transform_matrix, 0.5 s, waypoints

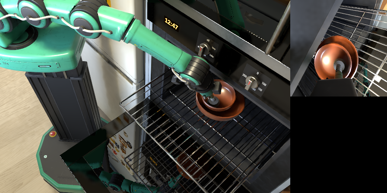R 151 707 34, -27 41 -87, 92 -14 -36, 0. Camera 720 491 800, -60 -4 -80, -8 100 0
matrix: 0.273 0.923 -0.270 0.151 0.899 -0.145 0.414 0.707 0.343 -0.355 -0.870 0.034; gripper: 0.000

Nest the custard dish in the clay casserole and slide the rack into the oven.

matrix: 0.261 0.936 -0.238 0.151 0.917 -0.163 0.363 0.708 0.301 -0.313 -0.901 0.011; gripper: 0.040
